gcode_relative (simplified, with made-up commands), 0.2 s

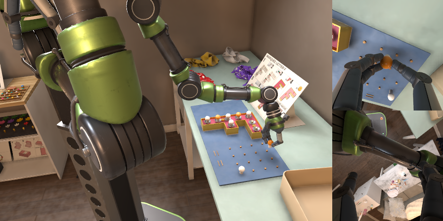R 234 -344 1599, 0 0 -100, 100 0 0, 126, tips 0 -75 146, 12 74 147, -12 74 147. L 571 385 887, -1 2 -100, 78 -62 -2, 14, tips 0 15 144, 12 -16 146, -12 -16 146. Base. Camera 624 -626 1736, -42 71 -56, 89 45 -9

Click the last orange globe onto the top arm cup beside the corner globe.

T2 G91 G1 X-28.6 Y41.6 Z7.4 A0.0 B0.0 C0.0 S0.0
